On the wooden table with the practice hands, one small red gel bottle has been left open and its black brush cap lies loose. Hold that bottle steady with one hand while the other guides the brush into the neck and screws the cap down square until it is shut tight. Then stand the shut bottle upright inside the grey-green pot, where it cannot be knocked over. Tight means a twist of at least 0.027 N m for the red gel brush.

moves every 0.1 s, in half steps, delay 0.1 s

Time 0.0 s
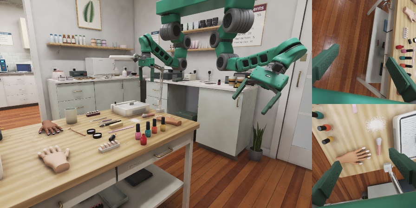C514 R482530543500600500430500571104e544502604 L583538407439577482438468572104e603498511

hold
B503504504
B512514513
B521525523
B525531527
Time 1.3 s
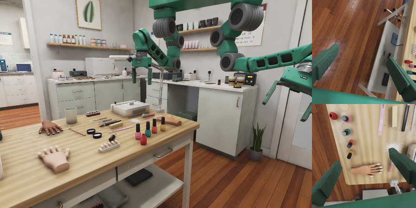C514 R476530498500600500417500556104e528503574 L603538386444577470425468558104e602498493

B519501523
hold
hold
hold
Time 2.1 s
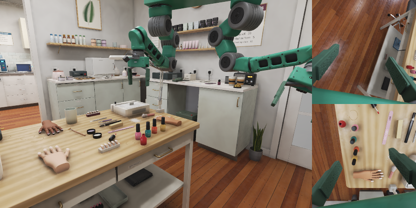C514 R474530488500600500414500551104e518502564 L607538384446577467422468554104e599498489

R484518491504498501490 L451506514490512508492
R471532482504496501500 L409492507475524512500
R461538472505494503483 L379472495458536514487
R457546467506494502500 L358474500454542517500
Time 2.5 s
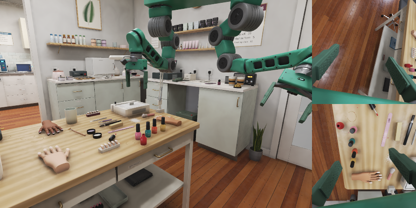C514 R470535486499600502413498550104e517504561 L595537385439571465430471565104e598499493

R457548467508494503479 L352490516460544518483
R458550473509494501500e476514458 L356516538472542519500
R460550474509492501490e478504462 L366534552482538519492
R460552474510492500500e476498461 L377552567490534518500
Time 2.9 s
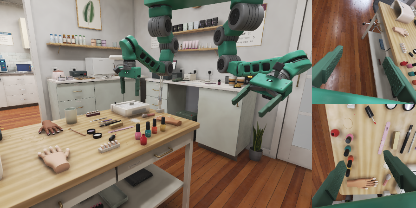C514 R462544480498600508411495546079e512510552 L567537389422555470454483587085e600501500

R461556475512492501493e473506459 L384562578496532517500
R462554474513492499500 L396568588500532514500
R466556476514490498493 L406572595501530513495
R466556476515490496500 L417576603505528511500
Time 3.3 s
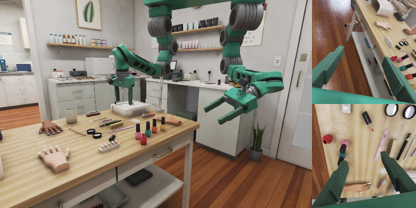C514 R455555475498599517409492540067e507510543 L546548404412546486476482595082e606503505

R468558480515492496494 L424578608506528509496
R469558481516492494500 L424576605501530508500
R468558483516490494494 L414570598496532509495
R468560483519488494500 L402568590491536513500
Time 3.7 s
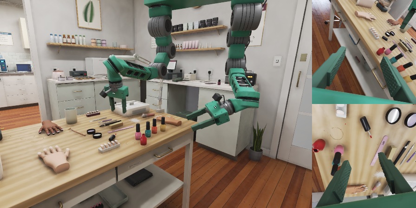C514 R448566471501596528406491534057e500513533 L530563424409541504496480598073e612505507

R470558484520490492494 L395564583488536514496
R472558485522490489500 L393566579486534512500
R473558486525488486494 L393566576485532511495
R475560490528486485500 L395572576486530510500
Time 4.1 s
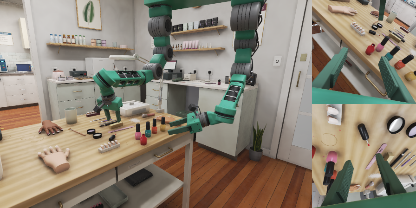C514 R443578468505591542404493525046e493513522 L509576440409535522520489597065e617512496

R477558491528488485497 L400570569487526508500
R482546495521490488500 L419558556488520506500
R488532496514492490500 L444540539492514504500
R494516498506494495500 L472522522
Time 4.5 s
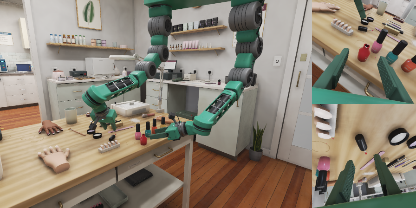C514 R438588466509581557401499517040e483511507 L491588452412532534535499594061e611518483

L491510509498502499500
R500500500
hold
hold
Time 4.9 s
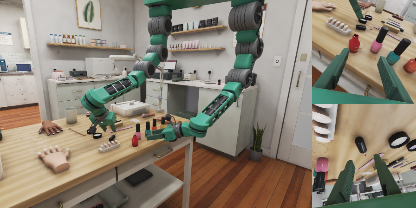C514 R438590466509580559401500515040e481510504 L489590454412533535537500593061e608519481

hold
R502506501 L488500496
R504514505502500501500 L472500490
R503526510 L453500484
R504534512503500500497 L439502479500500500496
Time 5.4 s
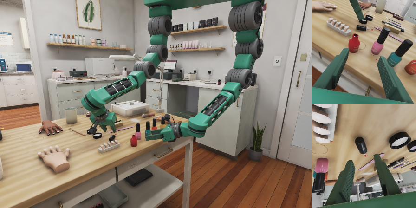C514 R438591467509580559401500515040e481510504 L487590453412533535537500593061e607519479

R505538513 L434516490
R504536512501500498496 L437528502500500500491
R503530510500500500500 L448536515
R503524507 L457532516500500500487
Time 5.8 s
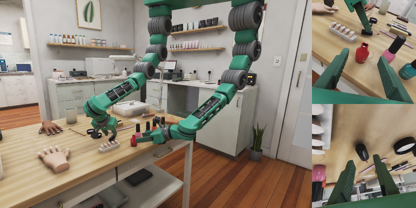C514 R439598469509579561401500515036e481512504 L475592451412532535537500593061e596520472

R502520504 L462528515
R499518502 L466522513
R499516502 L473516510
R500510500 L484512508
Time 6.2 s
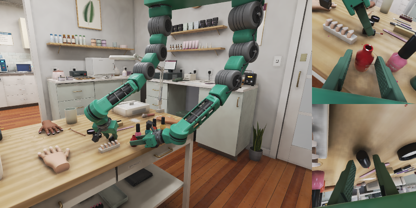C514 R439602470509579561401500515036e480512503 L467598454412532536538500593048e588520468

R502506501 L493506503
L499502502500500500497
L500500500500500500497
R500500500500500500477 L500500500500500500478
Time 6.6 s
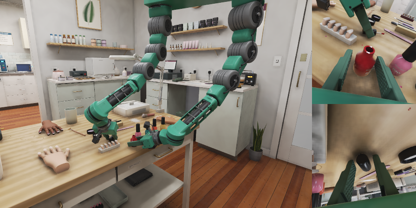C514 R439603470509579561401500515036e480512503 L465599455412532535537500593048e585520467

hold
hold
hold
hold
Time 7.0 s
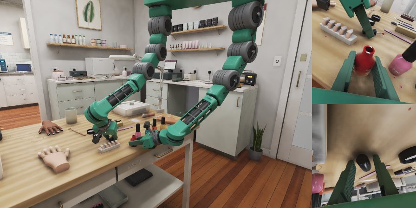C514 R439603470509579561401500515036e480512503 L465599455412532535537500593033e585520467

hold
L500500500500500500490
hold
hold
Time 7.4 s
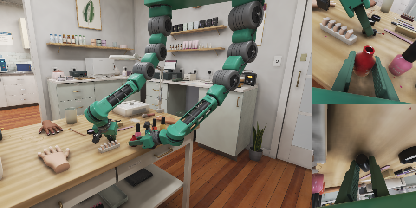C514 R439603470509579561401500515021e480512503 L465599455412532535537500593033e585520467

hold
R500500500500500500490
hold
hold
hold
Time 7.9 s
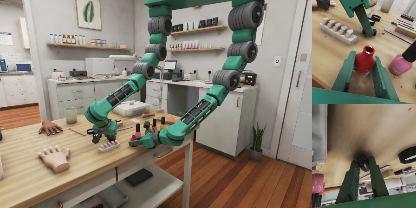C514 R439603470509579561401500515020e480512503 L465599455412532535537500593032e585520467

hold
hold
hold
R500488500
R500476500
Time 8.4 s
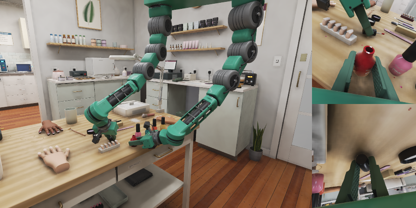C514 R439603470509579561401500515020e480512503 L465599455412532535537500593032e585520467

R498458499497500500500
R501446498494500501500
R502426497483496503500
R507412493470492504500
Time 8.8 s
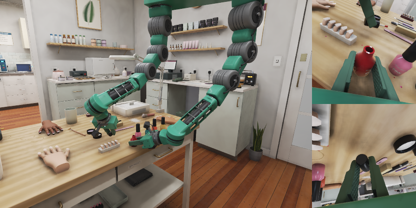C514 R439595470508581558401500515020e483513507 L465599455412532535537500593032e585520467

R522408486453490504500
R535412478441488505500
R548428470433486504500e574522611
R555442463429484504500e573520608 Le502498501
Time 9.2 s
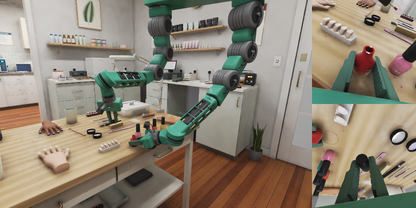C514 R444577466502596528400500507020e494515524 L465599455412532536538500593032e585520467

R562458461428484501500e573516605 Le498494499
R562466458430484499500
R564478457429484497500
R564486457427484495500
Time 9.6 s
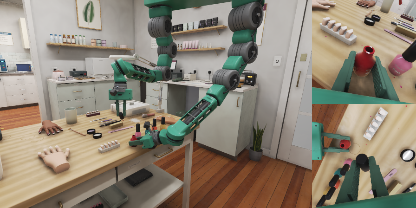C514 R456569459501598482400500497020e508518544 L465599455412532536537500593032e585520467

R562494461426484494500
R558500463427484493500
R546516469434486493500
R533532477441488493500
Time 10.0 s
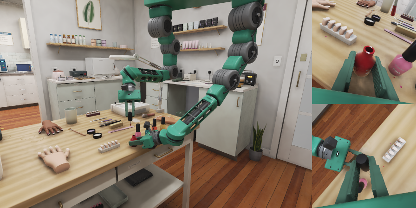C514 R468568451510579440401501485020e522516560 L465599455412532535537500593032e585520467

R515536489457494494500
R503528495475498497500
R498516499488500499500
hold
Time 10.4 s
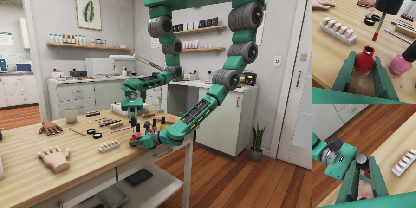C514 R471574449515562423402500481020e528516562 L465599455412532535537500593032e585520467

hold
hold
R503504500502500501500
R504506498
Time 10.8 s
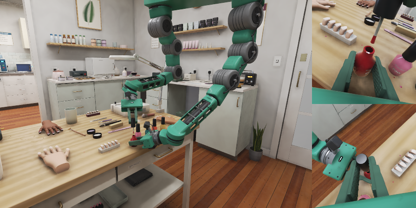C514 R471575449515561422402500481020e529516562 L465599455412532535537500593032e585520467

R504510498
R501514498
R500518500
R500520500
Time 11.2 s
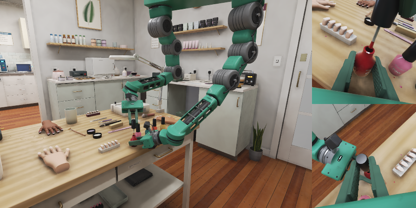C514 R471577449515562423402500481020e528516562 L465599455412532535537500593032e585520467

R500522500502500501500
R500524500503500502500
R500524500507500505500
R501524498508500506500
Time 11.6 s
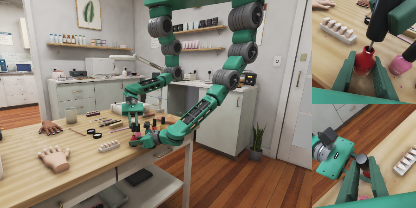C514 R471581449514563423402499481020e527517562 L465599455412532535537500593032e585520467

R501520498511500505500
R501516498513500506500
R502512497514500508500
R502512497514500508500
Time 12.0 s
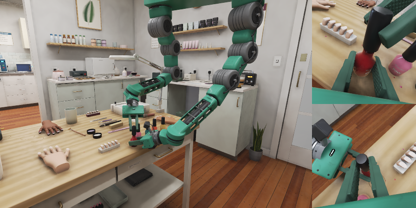C514 R472585449512569428402496480020e525517562 L465599455412532535537500593032e585520467

R500510497513500506500
R498508499508500506500
R497506500505506503500
R498504503500514503500
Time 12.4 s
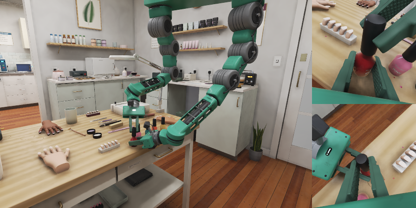C514 R471587448508574433402493480020e523517563 L465599455412532535537500593032e585520467

R497502505498520503500
R497500508494520501500
R498502506494506498500
R499502504496490495500
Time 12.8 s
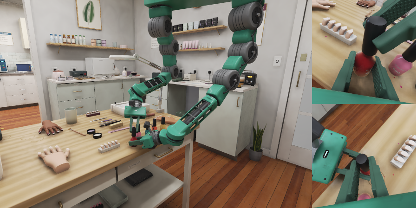C514 R471587449499573431401492492020e523516567 L465599455412532536538500593032e585520467

R502502501499472494500
R503502502500464493500
R505502503502460494500
R505502503503458495500
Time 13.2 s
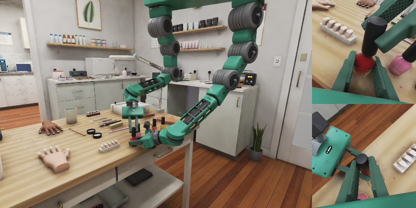C514 R471587449515571431403496475020e524518561 L464599455412532535537500593032e585520467

R505502503502456497500
R505502503502458497500
R505502503502458497500
R504504505503458495500
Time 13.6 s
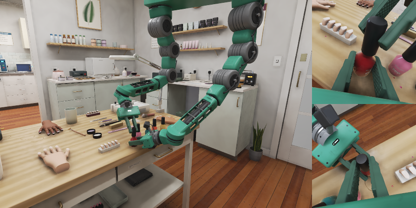C514 R472587449535571439414499449020e518521552 L464599455412532535537500593032e585520467

R504504505502458494500
R504504505499460494500
R504504505495462494500 L501500498500500500500
R505502503490468493500
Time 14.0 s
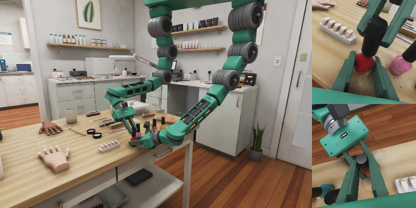C514 R473587450553569451431502428020e509523543 L464599455412532535537500593032e585520467

R503500502487476491500
R504502501487484491500
R503502500492492494500
hold
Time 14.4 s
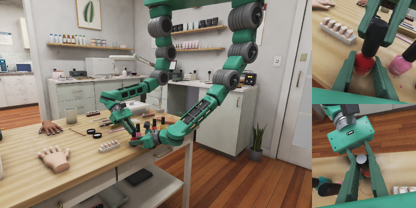C514 R473587450564562455442499418020e503524538 L465599455412532535537500593032e585520467

hold
R501500498
hold
hold
hold
R500500500
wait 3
R500500500500500500514
hold
hold
